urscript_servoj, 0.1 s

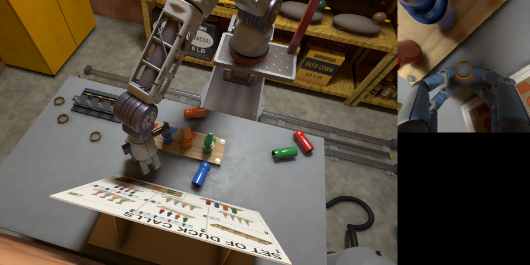R joints 20 47 84 -2 46 -70, 906 -234 876, 5 -4 -100, 63 77 0, 32, tips 18 -23 147, 18 24 146, -18 21 146, -18 -20 146. Torso joints 399. Camera 1188 -26 1583, -52 -8 -85, -26 96 6
servoj([0.3536, 0.8155, 1.4617, -0.0285, 0.8084, -1.2209])
rq_move(191)
set_thumb([0.018, -0.023, 0.147])
set_index([0.018, 0.024, 0.146])
set_middle([-0.018, 0.021, 0.146])
set_ring([-0.018, -0.020, 0.146])
set_torso([0.399])

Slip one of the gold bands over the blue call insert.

servoj([0.3532, 0.8169, 1.4645, -0.0298, 0.8024, -1.2196])
rq_move(220)
set_thumb([0.018, -0.020, 0.146])
set_index([0.018, 0.019, 0.146])
set_middle([-0.018, 0.020, 0.145])
set_ring([-0.018, -0.020, 0.147])
